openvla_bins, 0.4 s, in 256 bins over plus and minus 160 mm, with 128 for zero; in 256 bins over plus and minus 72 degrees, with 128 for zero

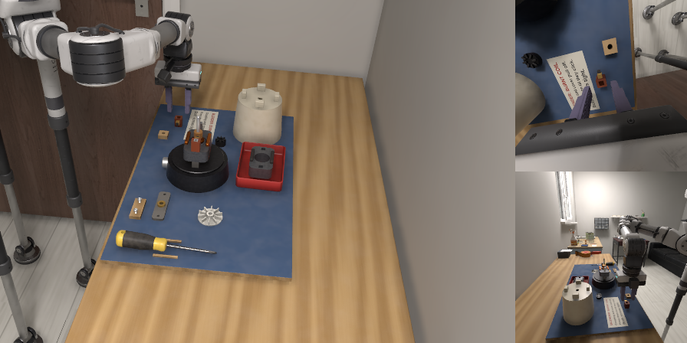R -208 -169 1429, -8 79 61, -100 -9 -1, 36. Base. Camera 827, 8 -79 -61

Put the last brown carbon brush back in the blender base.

125 143 140 128 128 128 83 128 128 128
